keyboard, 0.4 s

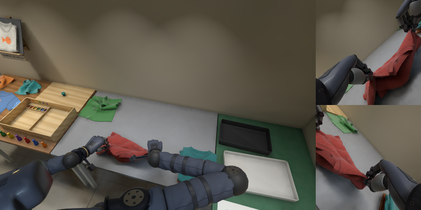R -47 901 502, -1 99 14, -9 -14 99, 0, tips 16 43 123, 21 57 126, 4 53 125, -13 48 122, -28 50 109. L -303 901 545, 26 88 39, -48 47 -74, 0, tips 13 -40 126, 21 -52 126, 3 -51 127, -13 -47 121, -27 -49 109. Base. Camera 1020, -1 72 69, 100 2 0

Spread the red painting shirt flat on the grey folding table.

R> r1 L> r1
